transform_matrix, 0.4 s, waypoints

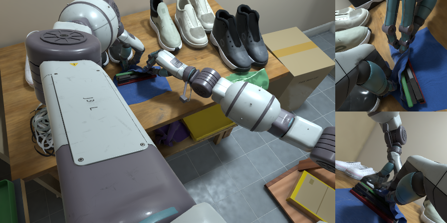R 792 -7 831, 65 41 -64, 61 24 76, 0, tips 21 47 155, 30 62 155, 6 59 154. L 868 54 796, -2 29 -96, -7 95 29, 0, tips 21 -47 154, 30 -65 155, 6 -61 155. Base. Camera 169 220 1495, 50 -25 -83, -43 -90 1
right matrix: -0.464 0.606 0.647 0.792 0.881 0.237 0.409 -0.007 0.094 0.759 -0.644 0.831; gripper: 0.000; thumb: 0.021 0.047 0.155; index: 0.030 0.062 0.155; middle: 0.006 0.059 0.154
left matrix: -0.998 -0.066 -0.024 0.868 -0.070 0.953 0.293 0.054 0.003 0.294 -0.956 0.796; gripper: 0.000; thumb: 0.021 -0.047 0.154; index: 0.030 -0.065 0.155; middle: 0.006 -0.061 0.155
base: 0.000 0.000 0.000

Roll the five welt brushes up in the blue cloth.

right matrix: -0.464 0.608 0.644 0.792 0.881 0.241 0.407 -0.007 0.092 0.756 -0.648 0.831; thumb: 0.023 0.069 0.148; index: 0.029 0.053 0.151; middle: 0.006 0.055 0.153
left matrix: -0.987 -0.155 -0.033 0.867 -0.159 0.958 0.238 0.057 -0.006 0.240 -0.971 0.804; thumb: 0.023 -0.064 0.148; index: 0.029 -0.052 0.150; middle: 0.006 -0.056 0.152
